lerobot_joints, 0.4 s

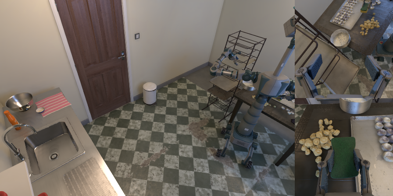R joints 73 82 -118 119 -26 14 -105, 345 -243 832, 33 74 -58, 91 -41 0, 45. L joints -4 80 32 115 124 -80 118, 385 344 1160, 30 -69 -66, -95 -13 -29, 96. Torso joints 376. Base. Camera -1864 485 2256, 67 34 -66, 45 -89 0
{"right_j1.pos": 73.2, "right_j2.pos": 82.0, "right_j3.pos": -118.5, "right_j4.pos": 119.5, "right_j5.pos": -25.8, "right_j6.pos": 13.9, "right_j7.pos": -104.8, "right_grip.pos": 47, "left_j1.pos": -4.2, "left_j2.pos": 79.9, "left_j3.pos": 32.2, "left_j4.pos": 115.3, "left_j5.pos": 124.1, "left_j6.pos": -80.3, "left_j7.pos": 118.0, "left_grip.pos": 100, "t1.pos": 375.9, "forward.pos": 0.0, "left.pos": 0.0, "turn_left.pos": 0.0}

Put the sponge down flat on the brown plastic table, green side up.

{"right_j1.pos": 69.9, "right_j2.pos": 69.1, "right_j3.pos": -112.0, "right_j4.pos": 102.4, "right_j5.pos": -18.4, "right_j6.pos": 19.8, "right_j7.pos": -107.3, "right_grip.pos": 44, "left_j1.pos": -4.2, "left_j2.pos": 79.6, "left_j3.pos": 32.4, "left_j4.pos": 115.5, "left_j5.pos": 124.0, "left_j6.pos": -80.4, "left_j7.pos": 118.1, "left_grip.pos": 100, "t1.pos": 376.4, "forward.pos": 0.1, "left.pos": -0.1, "turn_left.pos": 0.0}
